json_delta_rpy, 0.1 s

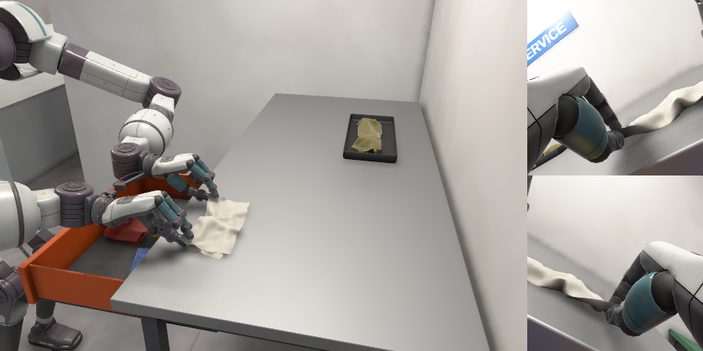R 819 -249 889, 73 3 -68, 68 1 73, 0, tips 21 49 152, 25 69 154, 9 56 79. L 813 -53 890, 74 2 -67, -67 -2 -74, 0, tips 21 -48 151, 25 -68 153, 9 -56 78. Base. Camera 1188 -982 1435, -22 87 -44, 97 24 0

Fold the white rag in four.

{"right": {"position": {"x": 2.0, "y": 0.1, "z": 1.0}, "thumb": {"thumb_x": -0.9, "thumb_y": -2.3, "thumb_z": 1.2}, "index": {"index_x": 0.0, "index_y": 1.7, "index_z": 1.2}, "middle": {"middle_x": 0.0, "middle_y": 0.0, "middle_z": 1.0}}, "left": {"position": {"x": 2.0, "y": 0.1, "z": 1.0}, "thumb": {"thumb_x": -0.4, "thumb_y": 1.4, "thumb_z": 1.7}, "index": {"index_x": -0.9, "index_y": -1.5, "index_z": 1.3}}}
